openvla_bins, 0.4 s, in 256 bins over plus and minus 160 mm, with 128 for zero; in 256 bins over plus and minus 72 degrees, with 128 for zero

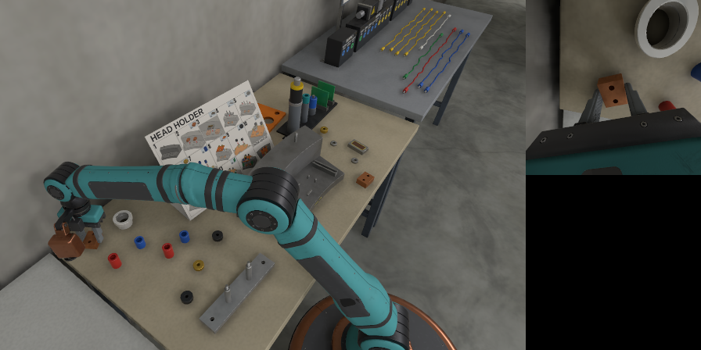R -515 188 1104, -1 76 65, 100 6 -5, 40. Base. Camera 949, 1 -70 -72

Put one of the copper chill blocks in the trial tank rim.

137 98 99 128 132 134 69 128 128 128
